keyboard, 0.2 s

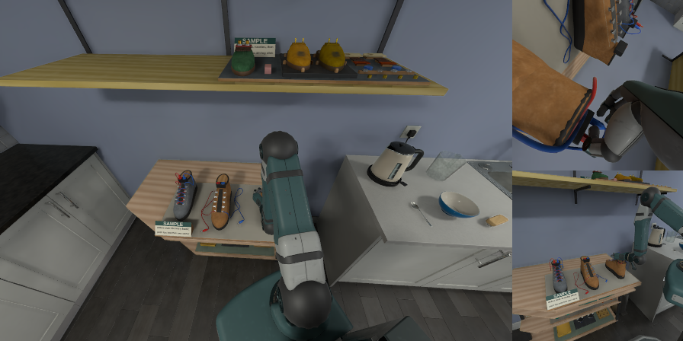R 55 710 593, 46 26 85, -88 -2 48, 11, tips 17 29 106, 18 65 108, 6 43 74. Base. Head -25 44. Camera 900, 0 69 72, 100 0 0

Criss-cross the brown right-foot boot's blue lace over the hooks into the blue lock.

> a6 r14 s9 q1 z7 thumb 0 -3 1 index -1 3 0
